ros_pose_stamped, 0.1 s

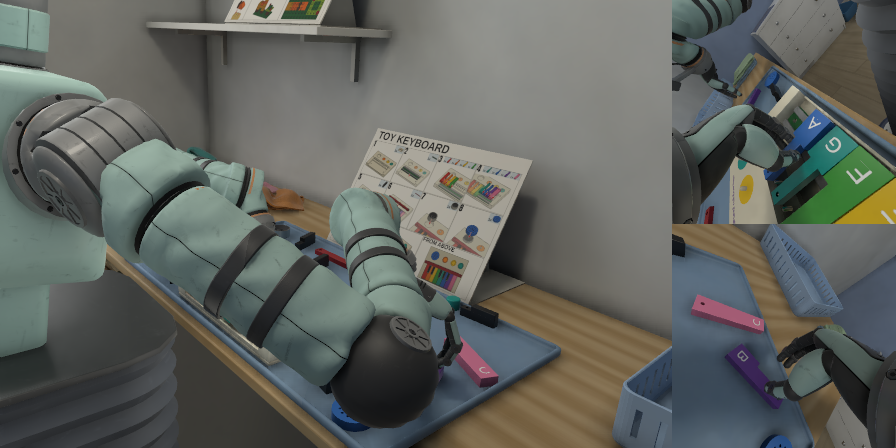R 439 -323 71, -2 3 -100, 50 -86 -3, 32, tips 12 18 105, 18 62 106, 3 62 105. L 368 -45 47, 1 -1 -100, 2 100 -1, 9, tips 13 -27 104, 18 -49 105, 4 -49 105. Base. Camera -96 -758 474, 61 72 -32, 77 -64 4
right_pose: {position: {x: 0.4387, y: -0.3231, z: 0.0706}, orientation: {x: -0.965, y: -0.261, z: 0.006, w: 0.015}}
right_gripper: {position: 0.0320}
right_thumb: {thumb_x: 0.0122, thumb_y: 0.0175, thumb_z: 0.1046}
right_index: {index_x: 0.0175, index_y: 0.0619, index_z: 0.1057}
right_middle: {middle_x: 0.0029, middle_y: 0.0622, middle_z: 0.1053}
left_pose: {position: {x: 0.3683, y: -0.0452, z: 0.0471}, orientation: {x: 0.011, y: 1.000, z: -0.006, w: 0.007}}
left_gripper: {position: 0.0088}
left_thumb: {thumb_x: 0.0132, thumb_y: -0.0273, thumb_z: 0.1043}
left_index: {index_x: 0.0183, index_y: -0.0488, index_z: 0.1050}
left_middle: {middle_x: 0.0038, middle_y: -0.0485, middle_z: 0.1051}
base: {forward: 0.0000, left: 0.0000, turn_left: 0.000}

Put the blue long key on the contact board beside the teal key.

right_pose: {position: {x: 0.4379, y: -0.3234, z: 0.0838}, orientation: {x: -0.918, y: -0.389, z: 0.035, w: 0.071}}
right_gripper: {position: 0.0322}
right_thumb: {thumb_x: 0.0123, thumb_y: 0.0173, thumb_z: 0.1046}
right_index: {index_x: 0.0175, index_y: 0.0621, index_z: 0.1058}
left_pose: {position: {x: 0.3682, y: -0.0447, z: 0.0432}, orientation: {x: 0.016, y: 1.000, z: -0.008, w: 0.007}}
left_gripper: {position: 0.0000}
left_thumb: {thumb_x: 0.0137, thumb_y: -0.0353, thumb_z: 0.1023}
left_index: {index_x: 0.0178, index_y: -0.0443, index_z: 0.1035}
left_middle: {middle_x: 0.0038, middle_y: -0.0450, middle_z: 0.1036}
base: {forward: 0.0000, left: 0.0002, turn_left: 0.000}
